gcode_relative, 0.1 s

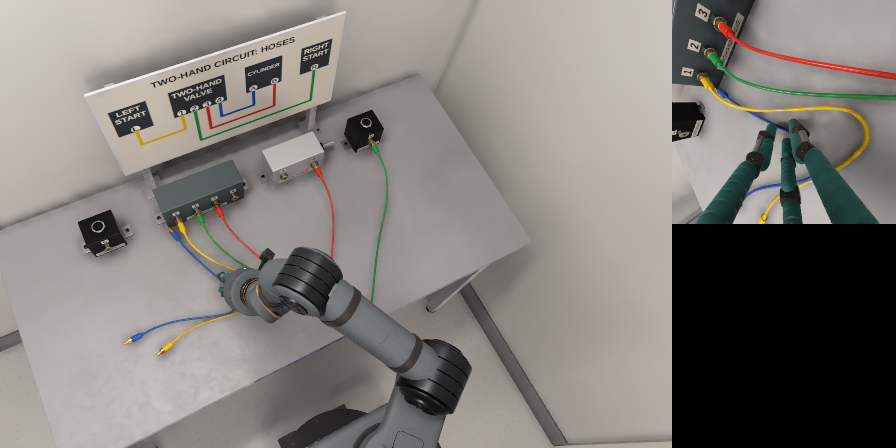R 580 114 21, 50 18 -85, -9 -96 -26, 23. Camera 175 185 1326, 30 -27 -91, -46 -88 11

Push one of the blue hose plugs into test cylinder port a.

G91 G1 X0.0 Y0.0 Z0.0 A-0.1 B0.5 C0.1 S0.0
